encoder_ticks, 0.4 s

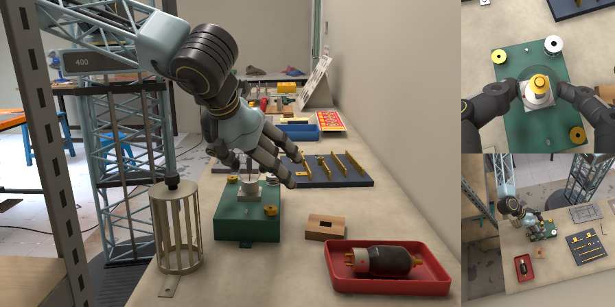R joints 16 84 68 88 -43 68 -6, 598 367 129, -52 30 -80, 50 86 0, 40, tips 0 -33 175, 30 96 176, 0 30 177, -30 95 176. Torso joints 661. Base. Camera 1281 264 380, -95 9 -31, 11 99 -5
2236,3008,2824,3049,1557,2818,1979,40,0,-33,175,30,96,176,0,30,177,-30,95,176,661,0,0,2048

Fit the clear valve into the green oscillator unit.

2232,3015,2816,3045,1552,2815,1974,25,0,-2,163,30,96,176,0,-15,156,-30,95,176,660,0,0,2048
